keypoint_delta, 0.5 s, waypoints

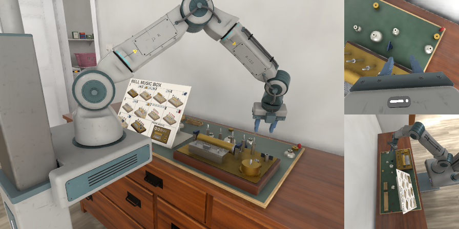R 369 322 804, 9 90 43, 98 0 -20, 46. Base. Camera 462, 0 31 95, 100 0 0

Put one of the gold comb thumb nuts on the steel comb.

R601548549584491517547491450 B500500500
